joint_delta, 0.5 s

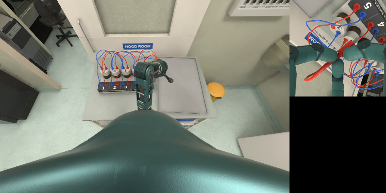R joints 0 19 132 -38 -98 -120, 535 -66 1167, 58 0 -81, -26 95 -19, 9, tips 0 -10 136, 15 9 134, -9 5 136. Torso joints 808. Base. Head 0 63. Camera 93 0 1683, 45 0 -89, 0 -100 0

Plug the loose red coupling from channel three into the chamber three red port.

R507532305503804645491t500502499i500500500m504498497 B500500500 E501500
